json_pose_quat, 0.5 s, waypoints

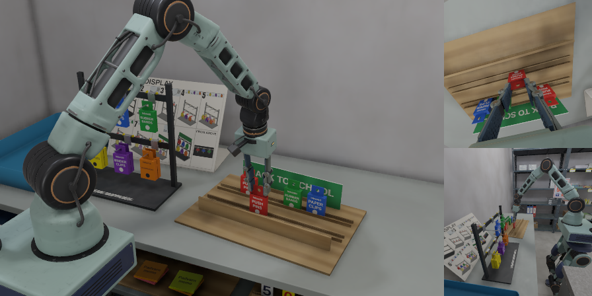R 553 -190 106, 18 -1 -98, 7 100 0, 34. Base. Camera -540 -628 780, 81 41 -43, 45 -89 -1
{"arm": {"position": [0.553, -0.190, 0.106], "rotation": [0.090, 0.037, 0.995, -0.001], "gripper": 0.034}, "base": [0.000, 0.000, 0.000]}

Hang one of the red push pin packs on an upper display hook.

{"arm": {"position": [0.550, -0.180, 0.131], "rotation": [0.092, 0.032, 0.995, -0.003], "gripper": 0.027}, "base": [-0.001, 0.000, 0.000]}
